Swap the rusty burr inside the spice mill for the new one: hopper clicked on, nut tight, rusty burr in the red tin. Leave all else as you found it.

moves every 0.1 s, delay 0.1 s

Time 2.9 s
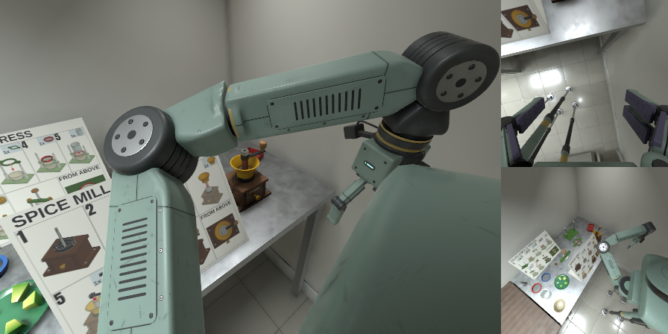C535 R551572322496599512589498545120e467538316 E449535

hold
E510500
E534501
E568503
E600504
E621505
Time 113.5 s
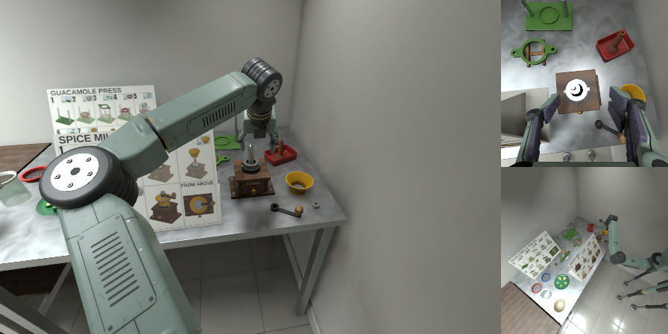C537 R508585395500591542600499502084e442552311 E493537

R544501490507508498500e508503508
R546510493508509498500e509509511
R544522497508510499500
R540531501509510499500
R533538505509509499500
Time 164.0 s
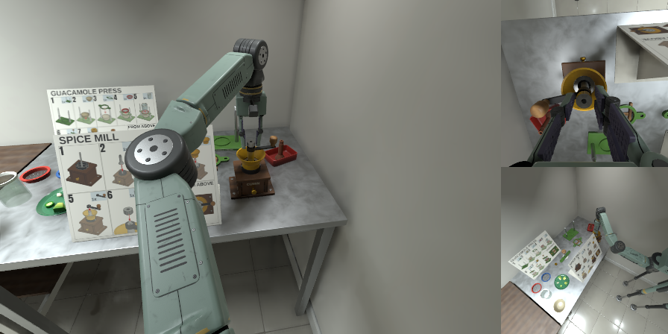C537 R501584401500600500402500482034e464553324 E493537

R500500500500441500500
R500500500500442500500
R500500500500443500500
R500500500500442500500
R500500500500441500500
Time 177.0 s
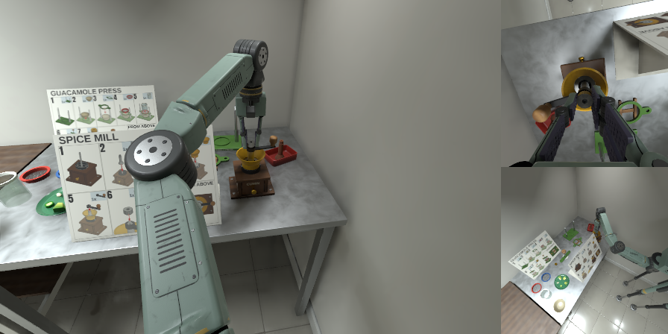C537 R501585401500600500400500502025e463553324 E493537

hold
hold
hold
R500497500
R500488500
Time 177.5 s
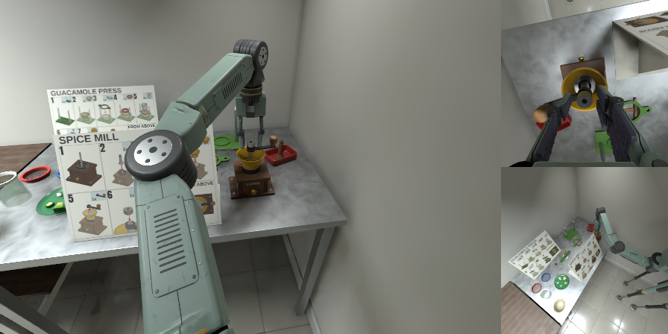C537 R501585401500600500400500503042e463553324 E493537

R500479498501498500540
R500474494503494499540
R499475488507488497540
R499483483510483495540e464499481
R499490479512479494540
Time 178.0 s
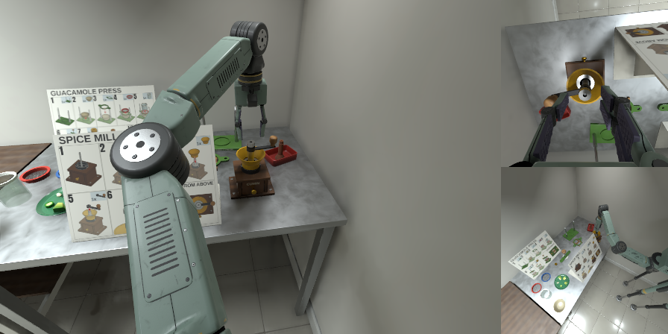C537 R501574398502600507400503491058e461549322 E493537

R500494477513477494534
R500495476513477494500
R500495477513478493500
R499496478513478493500
R499496479512479494500
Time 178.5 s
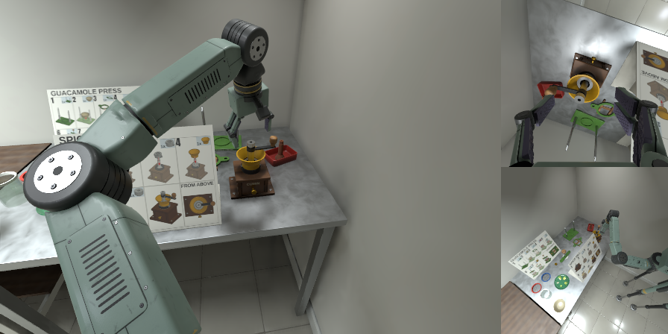C537 R501571386505594532412520456096e441549309 E493537

R499496481510482495500
R499497486507487496500
R499498492504492497500
R500499496502496499500
hold
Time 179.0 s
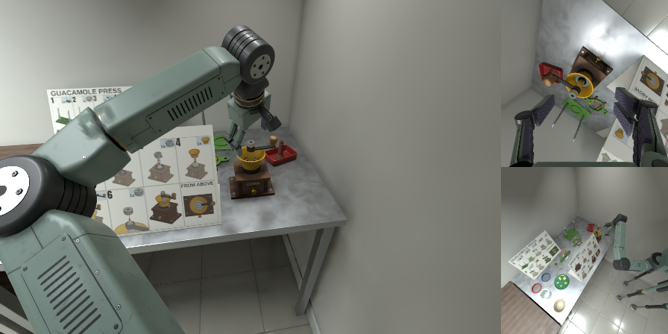C537 R500569379502588547427533440096e433548299 E493537

hold
hold
hold
hold
hold
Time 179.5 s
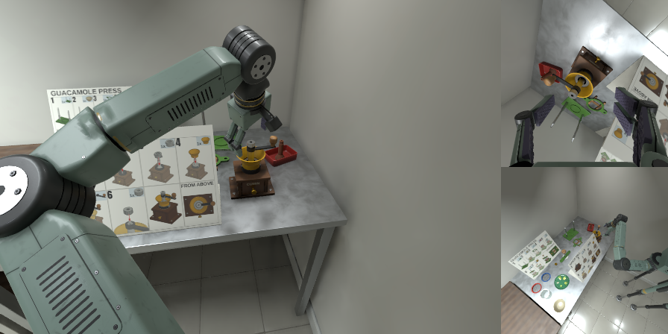C537 R501569379501588547428533440096e432548299 E493537

hold
hold
hold
hold
hold
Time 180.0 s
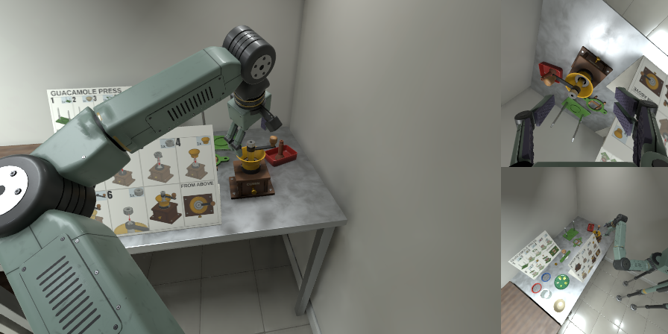C537 R501569379501588547427533440096e432548299 E493537

done
